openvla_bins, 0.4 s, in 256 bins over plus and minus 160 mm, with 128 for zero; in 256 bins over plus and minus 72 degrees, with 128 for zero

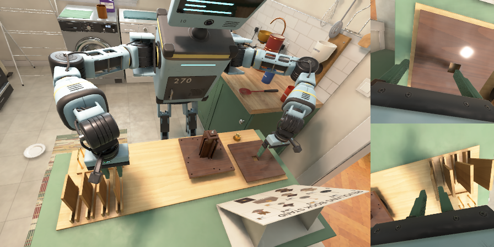R -231 162 572, -13 70 70, -96 9 -26, 28. L 426 148 898, -13 71 70, -96 9 -27, 104. Base. Camera 749, 13 -70 -70

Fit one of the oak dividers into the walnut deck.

123 136 134 128 128 128 64 128 128 128 128 128 128 241 128 128 128
